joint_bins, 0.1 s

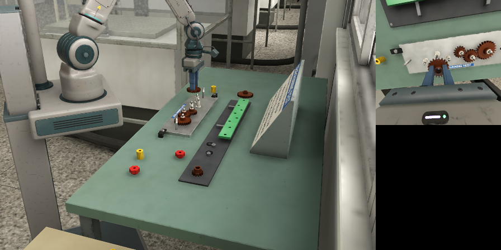R joints -15 30 -16 119 16 32 31, 495 12 104, 0 0 -100, -69 -73 0, 21. Torso joints 594. Base. Camera -75 -1343 632, 34 84 -43, 93 -37 0

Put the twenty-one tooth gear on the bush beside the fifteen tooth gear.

132 132 130 130 131 122 124 0 128 128 128 128
